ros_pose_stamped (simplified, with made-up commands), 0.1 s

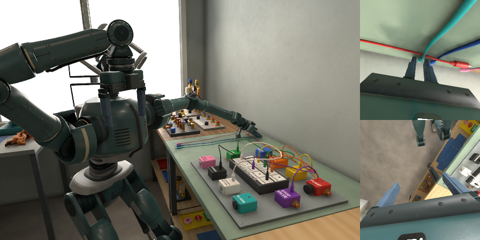R 300 -189 367, 0 0 -100, 0 100 0, 110. L 402 813 16, 53 58 -61, -74 67 0, 19. Base. Camera 750 -601 519, -54 80 -27, 83 55 -3
right_pose: {position: {x: 0.2996, y: -0.1894, z: 0.3671}, orientation: {x: 0.000, y: 1.000, z: 0.001, w: 0.000}}
right_gripper: {position: 0.1100}
left_pose: {position: {x: 0.4019, y: 0.8134, z: 0.0162}, orientation: {x: -0.364, y: 0.821, z: 0.177, w: 0.402}}
left_gripper: {position: 0.0192}
base: {forward: 0.0000, left: 0.0000, turn_left: 0.000}

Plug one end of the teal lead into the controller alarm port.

left_pose: {position: {x: 0.4026, y: 0.8141, z: 0.0161}, orientation: {x: -0.366, y: 0.821, z: 0.173, w: 0.403}}
left_gripper: {position: 0.0002}
base: {forward: -0.0002, left: 0.0000, turn_left: 0.000}
